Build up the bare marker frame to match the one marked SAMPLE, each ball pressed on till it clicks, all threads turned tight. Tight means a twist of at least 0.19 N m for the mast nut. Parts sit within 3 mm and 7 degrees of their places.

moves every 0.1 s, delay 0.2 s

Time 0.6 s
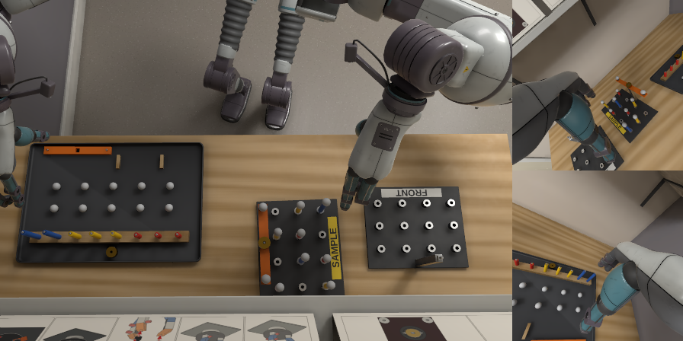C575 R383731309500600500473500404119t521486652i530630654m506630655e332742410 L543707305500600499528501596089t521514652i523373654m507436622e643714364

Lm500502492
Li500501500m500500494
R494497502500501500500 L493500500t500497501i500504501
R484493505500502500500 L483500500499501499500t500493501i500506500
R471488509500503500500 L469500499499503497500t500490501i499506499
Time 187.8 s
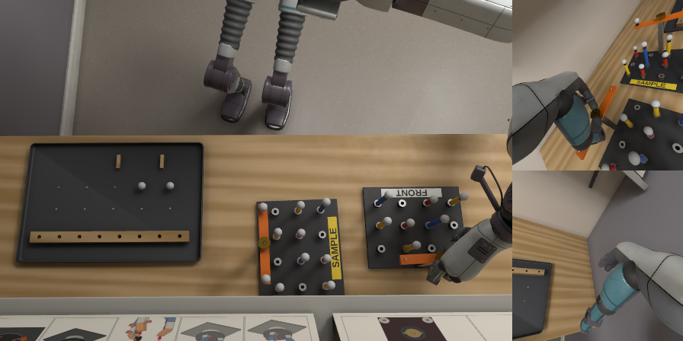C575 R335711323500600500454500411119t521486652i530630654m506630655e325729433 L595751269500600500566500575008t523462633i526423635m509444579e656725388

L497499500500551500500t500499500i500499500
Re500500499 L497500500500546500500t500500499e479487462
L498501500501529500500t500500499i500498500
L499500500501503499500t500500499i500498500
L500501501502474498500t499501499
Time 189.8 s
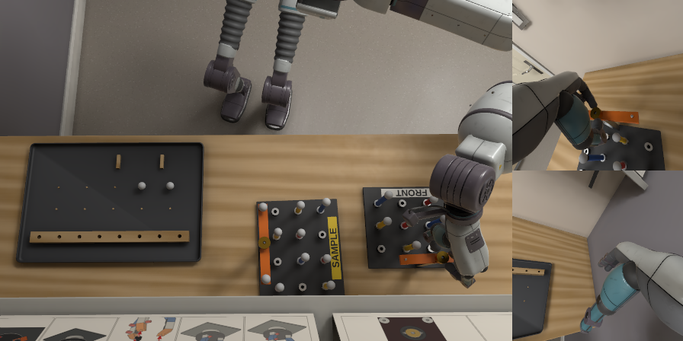C575 R335711323500600500454500411119t521486652i530630654m506630655e325729433 L595751270498600500436498577013t524465634i526419636m509445593e652722380

L501500499500526499500t500498500
L502500499500546499500t500498500
L502499499499552500500t500502500
L501498498498551501500t500499498i500503499m500500499
L500499498498548502500t501496497i501506498m500501496
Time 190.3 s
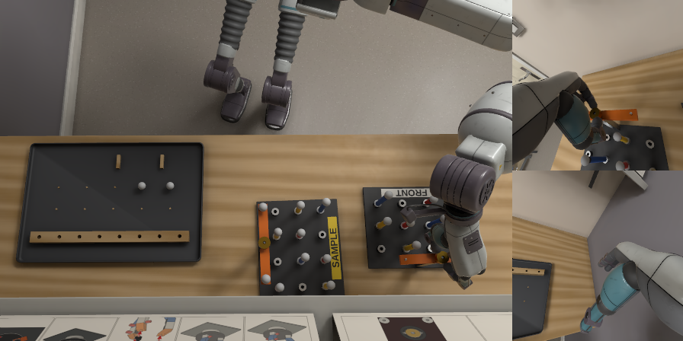C575 R335711323500600500454500411119t521486652i530630654m506630655e325729433 L595751270501600502458499591010t524463634i526419635m509445593e652722380

L500499498499546502500t501493497i501508497
L501500499499545502500m500500496
L501499498499544502500t500493498i501506498m500500496
L500499498499544502500m500500496
L500500498500544502500t500492497i501506498m500500496
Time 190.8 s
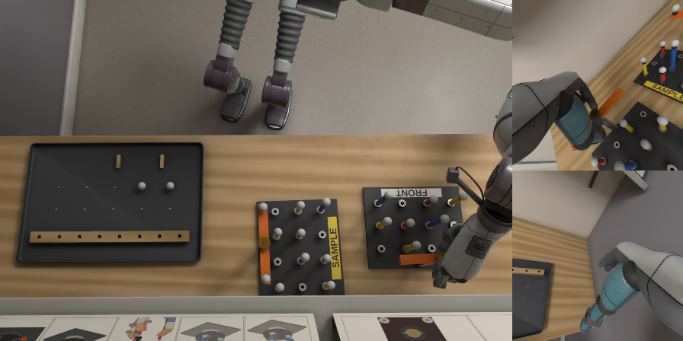C575 R335711323500600500454500411119t521486652i530630654m506630655e325729433 L594751269501600500539499592008t525462632i526422634m509446588e656725390

Re499500500 L499500498500545501500i501506498m500500496e489491475
L499500498500547501500t500496498i501503499m500500499
L498499498500551500500t500499500i500499500m500500502
Re500500499 L498500498501545500500t500501500m500500503e478486460
L498500498501529500500
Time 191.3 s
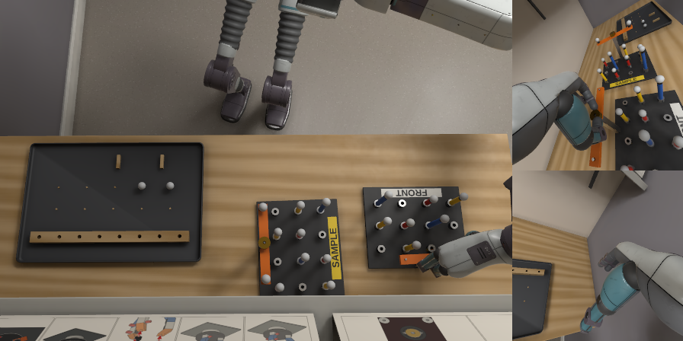C575 R335711323500600499454500411119t521486652i530630654m506630655e325728433 L594751269500600499594501535008t525463633i527423634m509446583e653723381

L499500499501503500500t499500499i499498500
L501501501502474499500t499501499
L502501501502455499500t499503499i500496500
L502500501501450499500i500497500
L501500501500451499500t500503500
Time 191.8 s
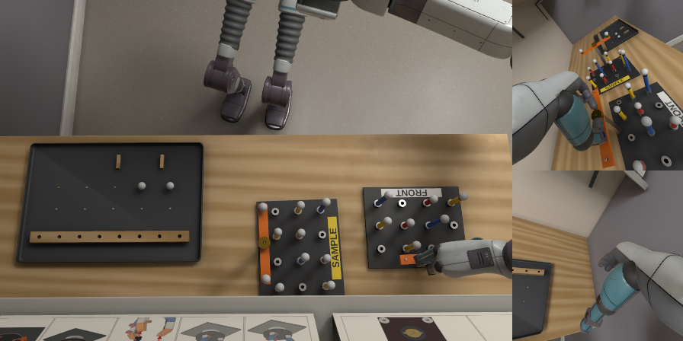C575 R335711323500600500454500411119t521486652i530630654m506630655e325729433 L594751268500600500597500525012t525465633i526420634m509446585e649720374

L501500501499453500500t500501500i500499500m500500502
L501501501499454500500i499499500m500500505
L502500502499455499500i499498501m500500505
L501500502499456499500m500500504
L501500501499456499500m500500503
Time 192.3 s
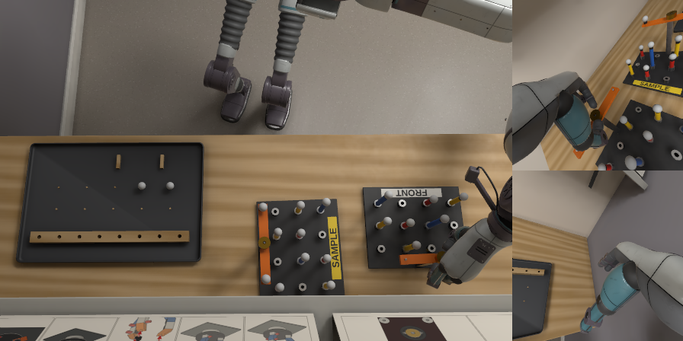C575 R335711323500600500454500411119t521486652i530630654m506630655e325729433 L594751269500600501546499589017t525469633i526417634m509446589e656725389

L501500501499454499500t499499500
L501500501500451498500
Re499500500 L500500501500448498500t499497501i500503500e487488471
L500499501500445498500t500495500i501505500
L501497501500449497500t500496500
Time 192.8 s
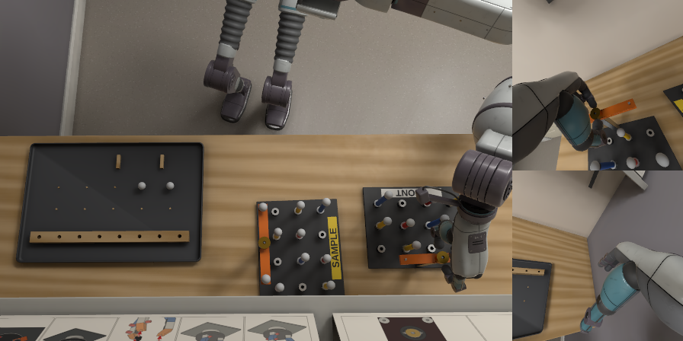C575 R335711323500600500454500411119t521486652i530630654m506630655e325729433 L595751270499600501468499595017t524468633i525416635m509446593e655725387

L500498501500467497500t500497500i500505500
L500500500500486498500i500499500
Lt500498500i500499500
Lt500502499i500502499
Lt501499498i501506498m500500498
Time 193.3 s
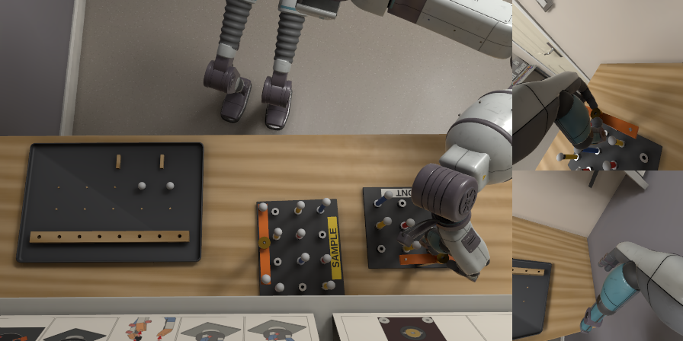C575 R335711323500600500454500411119t521486652i530630654m506630655e325729433 L595751270499600500422499562010t524463633i526420636m509446593e649720373

L500500500t501495498i502509497m500501496
L500500500500510500500t501494498i502508497
L499500499500532500500t500494498i501508497m500500496
L500500499500549500500t501494498i501508497m500500496
L500500499499553501500m500500496
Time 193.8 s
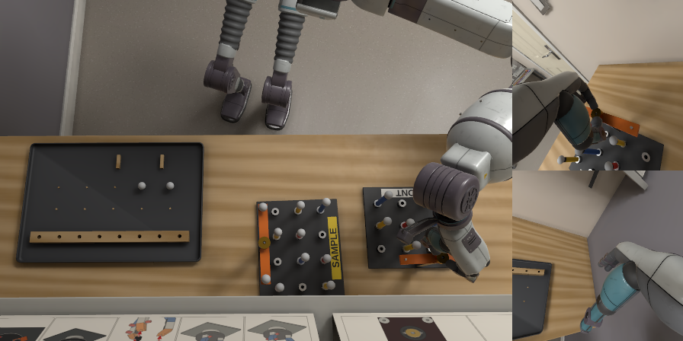C575 R335711323500600500454500411119t521486652i530630654m506630655e325729433 L595751270500600501428499570007t524462632i527423635m509447589e649720374

L499500499499551502500m500500496
L498500499499548502500m500500496
L498500499499546502500
L498500499499545502500m500499497
L497500499499545502500
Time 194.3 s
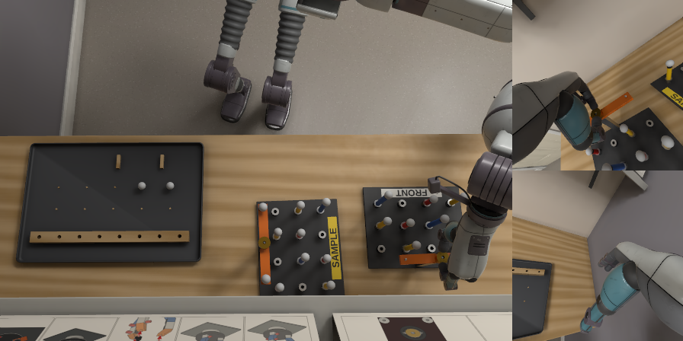C575 R335711323500600500454500411119t521486652i530630654m506630655e325729433 L595751269501600501509499600007t524462632i526423635m509446582e656725389

L497499499499544502500
L497499500499544501500m500499498
Re499500500 L497499500500546501500e489490475
L497499500500548501500t501496499i501505498m500499499
L497499500500552500500t500499500i500501500m500501501
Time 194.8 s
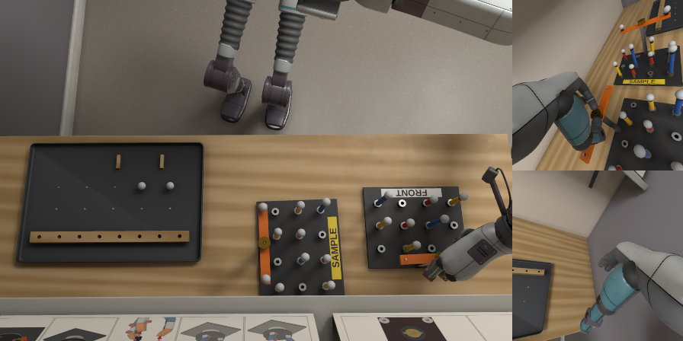C575 R335711323500600500454500411119t521486652i530630654m506630655e325729433 L595751268501600499577500564008t523463632i527424635m509445579e655725386

L497500500500551500500t500500499i500499500e475486457
L498501500501535500500t500500499i500498500
L499500500502513499500t500501499i500498500
L500501501502482498500i500498500
L501500501501458499500t499504500i499496500
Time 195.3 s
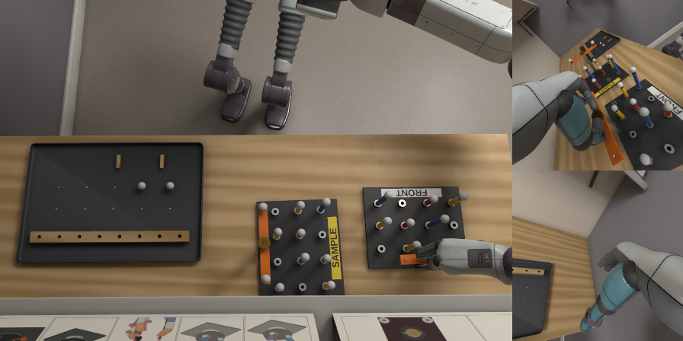C575 R335711323500600500454500411119t521486652i530630654m506630655e325729433 L594751268499600499600501494010t524464633i527423635m509446580e647719369

L502501501501449499500t500505500i499494500m500500505
L502500501500450500500t501505501m500500507
L502501500499452500500t501501501m500500508
L502500501499454500500t501498501m500500507
L502500501499455500500m499500506
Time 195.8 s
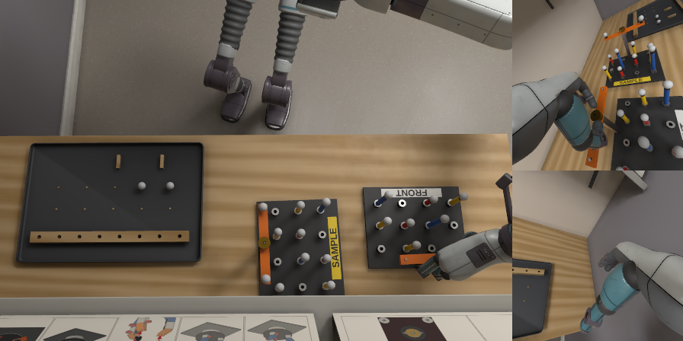C575 R335711323500600500454500411119t521486652i530630654m506630655e325729433 L594751268500600501580499560019t524470633i526416635m509446585e653723382

L501499501499455499500
L501501502499455499500
L501500502499455499500
L501500501499454499500
L501499501500452498500
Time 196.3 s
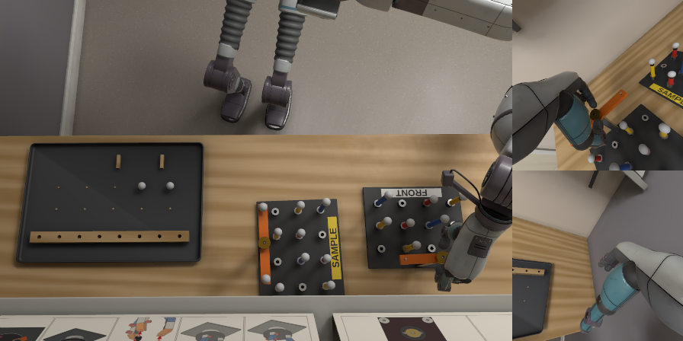C575 R335711323500600500454500411119t521486652i530630654m506630655e325729433 L595751269499600501513499599017t524468634i526416635m508446592e656726390

Re499500500 L500500501500448498500t499497500i500504500e486487469
L500500501500445498500t500496500
L501498501499452497500i501505500
L500498500500470497500t500497500i500505500
L501499500500503498500i500499500
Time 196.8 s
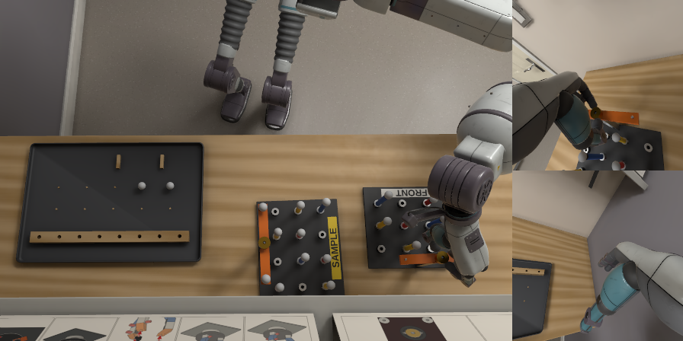C575 R335711323500600500454500411119t521486652i530630654m506630655e325729433 L595751270498600500433498574012t524465634i526419635m508446592e652722380

L501499499500533499500t500498500i500499500
L502499500500550500500t500498500
L501499499499552501500t500502499i500501499
L501500498498550501500t500499498i500505498m500500499
L500500497498548502500t500495497i501508497m501500496
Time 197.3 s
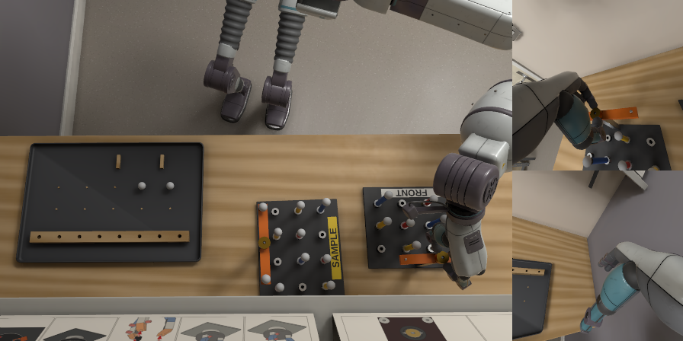C575 R335711323500600500454500411119t521486652i530630654m506630655e325729433 L595751270501600502462499593010t524463634i526419636m508446592e653723381

L500499498499546502500t501493497i502508497
L500499499499544502500i501506498m500500496
L500499499499544502500t501493498i501506498m500500496
L499499498499544502500i501507498m500500496
L499499498500545502500t500493498m500500496
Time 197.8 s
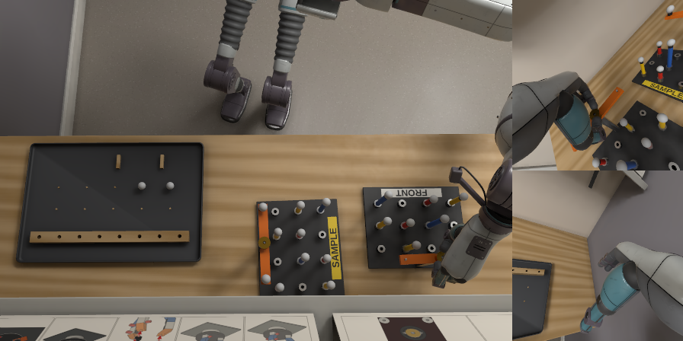C575 R335711323500600500454500411119t521486652i530630654m506630655e325729433 L595751269501600500543499590008t524462632i527422634m509446588e656726390

Re499500500 L499499498500546501500t500492497i501507497m500500496e488489473
L498499499500548501500t500495498i500504498m500500499
L498498499500554500500t500499500i500500499m500500502
L498499499501550500500t500501500i500499500
L498500499501532500500i500498500e482490471
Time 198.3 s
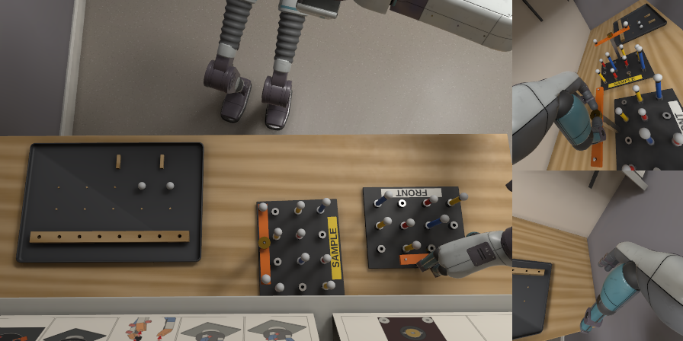C575 R335711323500600500454500411119t521486652i530630654m506630655e325729433 L594751269500600499595500531008t524463633i526423635m509446583e652722380

L499501499501506500500t500501499
L500501500501476499500i500498500
L502501501502455499500t499504500i499496500
L502500501501449500500t500505500
L501500501500451500500i500497500
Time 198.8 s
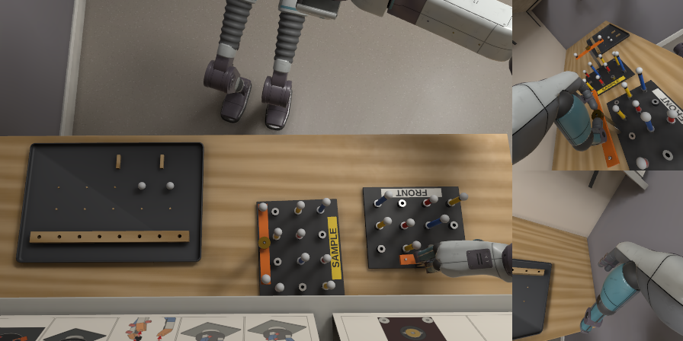C575 R335711323500600500454500411119t521486652i530630654m506630655e325729433 L594751268500600500599500516012t524465633i526421635m509446585e648720371

L501500501499453500500t500501500i500498500m500500503
L501500501499454500500t500498500m500500505
L502500501499455499500m500500506
L502501501499456499500t500499500m500500505
L501500501499456499500
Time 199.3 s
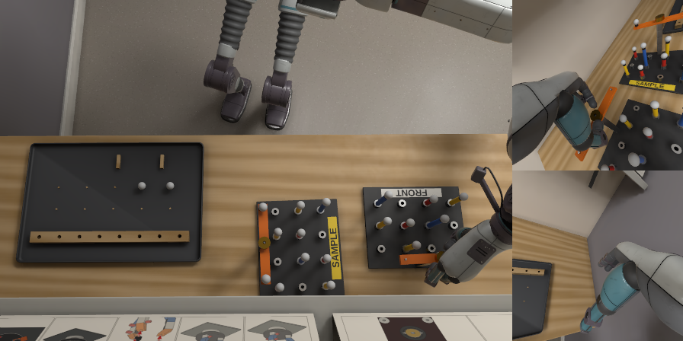C575 R335711323500600500454500411119t521486652i530630654m506630655e325729433 L594751269500600501554499584017t524468633i526417635m509446589e656725388

L501500502499455499500
L501500502499453498500
L500499501499451498500t500499500i500501500
Re499500500 L500499501500448498500t500495500i500504500e485487467
L500499501500446498500
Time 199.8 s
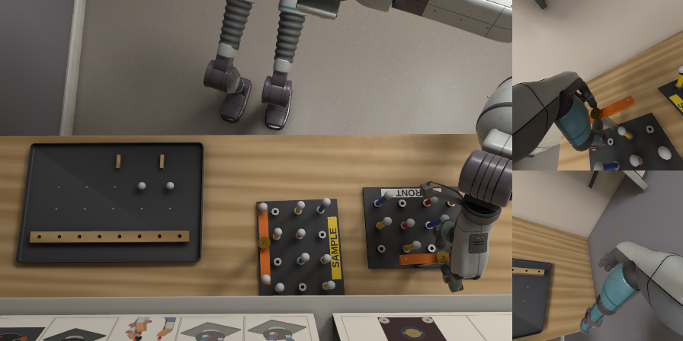C575 R335711323500600500454500411119t521486652i530630654m506630655e325729433 L595751270499600501477499597016t524468633i526417635m509446592e656725388

L501498501500455498500i500504500
L499498500500474497500t500498500i500499500
L501500501501491498500
L501499501t500498500
L501499500500499499500t500501500
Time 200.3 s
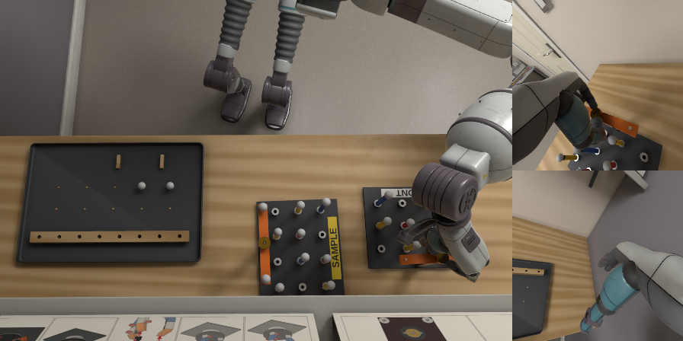C575 R335711323500600500454500411119t521486652i530630654m506630655e325729433 L595751270499600500422499563010t524463633i526419635m509446592e649720374

Lt500500499i500503499
Lt500497498i501506498m500500497
Lt501493497i502508497m500501496
Li501506498m500500496
L500500500500509500500t501494498i501506498m500500496
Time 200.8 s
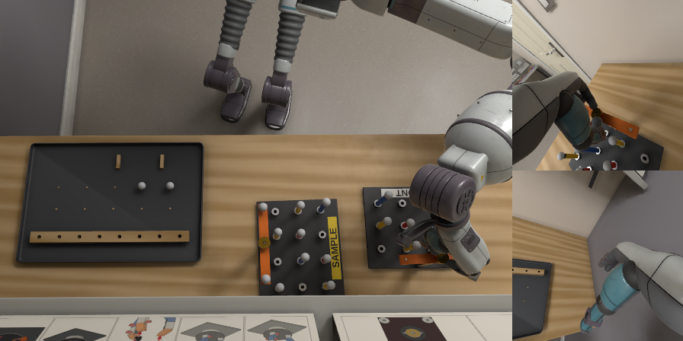C575 R335711323500600500454500411119t521486652i530630654m506630655e325729433 L595751270500600500421500562008t524462632i526422634m509446591e648719373

L500500499500529501500m500500496
L500501498500546501500t501493498i501507498m500500496
L500501499499552501500m500500496
L500501498499552501500m500500496
L499501498499549502500
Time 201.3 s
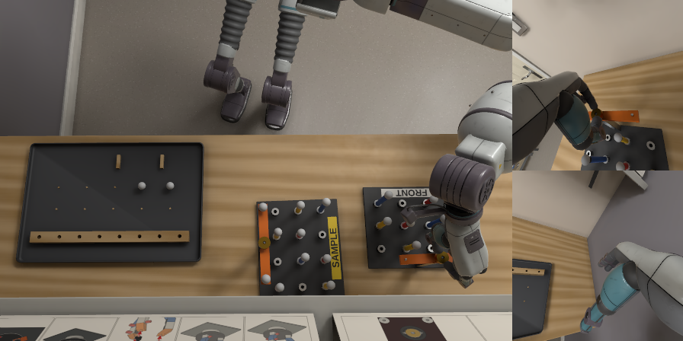C575 R335711323500600500454500411119t521486652i530630654m506630655e325729433 L595750270501600501456500590007t524461632i526422635m509446584e652722380

L498501498499547502500i501508497m500499497
L498501498499545502500
L498501498500545502500
L498500499500544502500
L497500499500544501500t501494498i501505498m500499499
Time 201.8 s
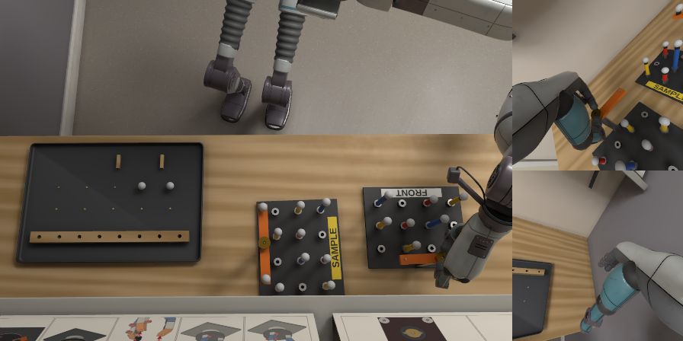C575 R335711323500600500454500411119t521486652i530630654m506630655e325729433 L595750269501600500538500593007t524461633i526422635m509445580e657726390

Re499500500 L497500499500546501500t500498499i500502499m500499500e489490475
L497500499500547501500t500500499i500499500m500500501
L497500499500541501500t500501500m500501501
L497501500501527500500i500498500
L498501500502504500500t500501500i500498500
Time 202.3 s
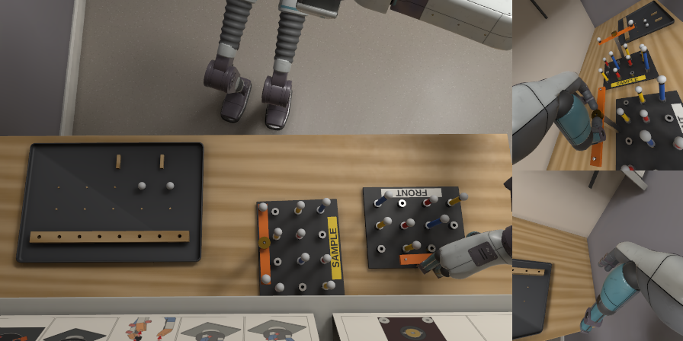C575 R335711323500600500454500411119t521486652i530630654m506630655e325729433 L594750269500600498593501537009t524463633i526422635m509445580e653722381

L500502500502477499500t500502500i500496500
L501502501501458499500t499504499i499496500
L501501502500452500500t500504500
L501500502500453500500t500502500
L501500501500455500500i500499500m500501506
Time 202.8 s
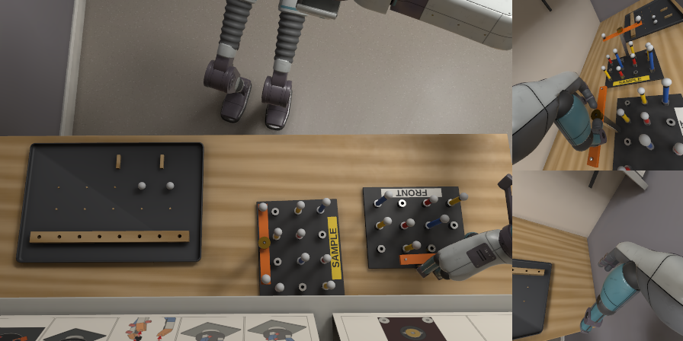C575 R335711323500600500454500411119t521486652i530630654m506630655e325729433 L594751268501600500581499558015t524467633i526418635m509445580e653723382

L500500500499455500500m500500507
L501500501499455499500m500500508
L501500502500455499500m500500507
L500500502500453499500
L500501502500452499500m500500504
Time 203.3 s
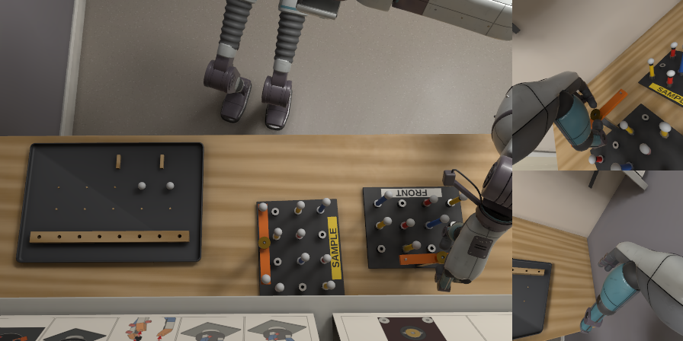C575 R335711323500600500454500411119t521486652i530630654m506630655e325729433 L595751269500600501515499599017t524468633i526416635m509446588e657725390

Re499500500 L500500501500449498500t500496500i500504500e487488471
L500499501500445498500t500495500
L500498501500450497500i500504500
L499499501500468497500i500504500
L500500500501499498500t500498500i500499500
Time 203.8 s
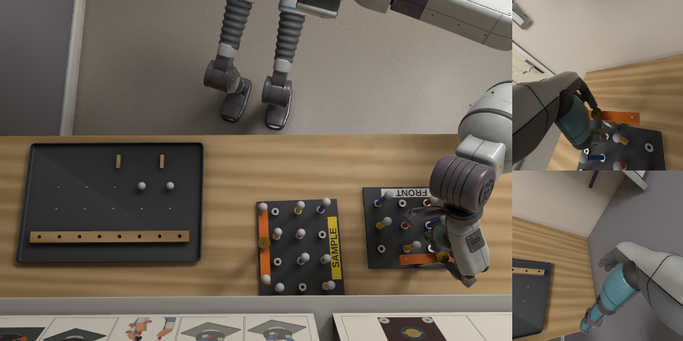C575 R335711323500600500454500411119t521486652i530630654m506630655e325729433 L595751270498600500434499575011t524464633i526420635m509446593e652722380

L501500500500529499500t500502500i500501500m500500499
L501500500500548500500t501499499i501505498m500500497
L501500500499552501500t501495498i501508497m500501496
L500499498499551501500t501493498i501508497m500500496
L499500498499549502500i501508497m500500496
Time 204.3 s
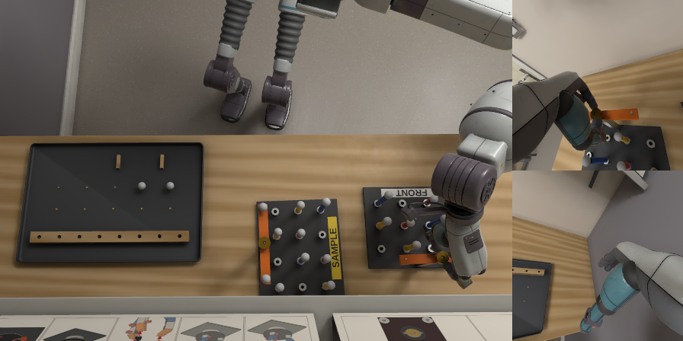C575 R335711323500600500454500411119t521486652i530630654m506630655e325729433 L595751270501600501459499591009t524463632i526421635m509446591e653722381

L498499499499547502500t500495498m500500496
L499500499499545502500t501494497i501508497m500500496
L498500499499544502500t501493497m500500496
L498500499500544502500m500500496
L498500499500544501500t501495498i501505498m500500498
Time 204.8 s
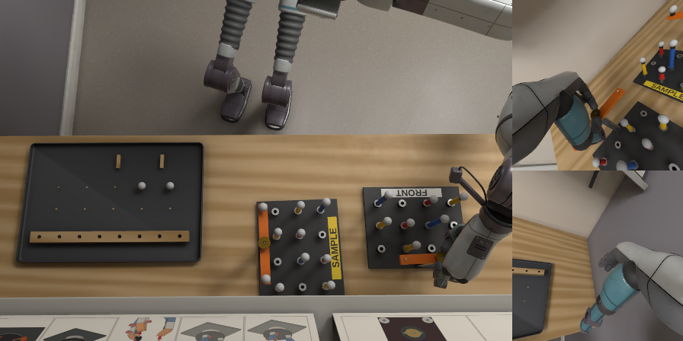C575 R335711323500600500454500411119t521486652i530630654m506630655e325729433 L595751269501600500541499591007t524462632i526423635m509446585e657725390

Re499500500 L498500499500546501500t500499500i500501500m500500502e489491474
L498499499500547500500t500501500i500499500
L498499500500539500500
L498501500501523500500t500501500i500498500
L500502500501497500500t500501499
